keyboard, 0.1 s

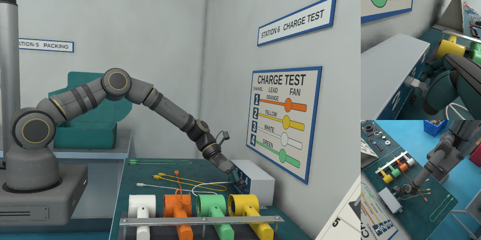R 200 316 852, 55 83 9, 16 1 -99, 5, tips 14 26 91, 15 50 92, 6 38 52. Base. Camera 356, 1 14 99, 100 -5 0

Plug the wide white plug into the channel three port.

> d2 w2 x5 thumb -2 -8 3 index -1 8 3
